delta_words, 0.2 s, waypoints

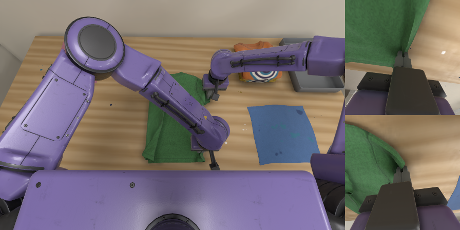R 168 639 384, 0 100 1, 100 0 0, 4. L 110 639 139, 0 100 0, 100 0 0, 4. Base. Head 0 66. Camera 654, 0 91 41, 100 0 0

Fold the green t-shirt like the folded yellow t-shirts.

R down 2 tipaway 0 close 1 L down 2 tipaway 0 open 1 B500500500 E500499
